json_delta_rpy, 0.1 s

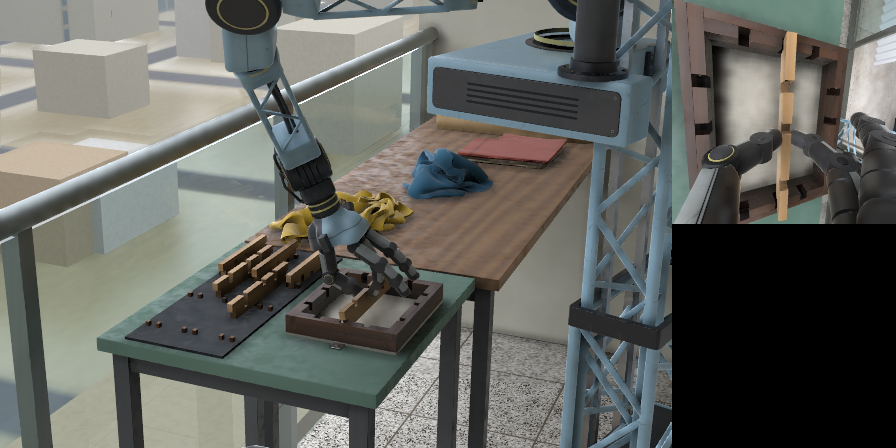R 520 -82 56, -31 -26 -91, -90 -24 37, 5, tips 0 -13 173, 30 95 176, 0 15 178, -30 95 176. Camera -656 1460 856, 59 -74 -32, -78 -63 0

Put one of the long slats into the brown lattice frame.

{"arm": {"position": {"x": 0.8, "y": -0.2, "z": -0.8}, "grip": 0.00}}
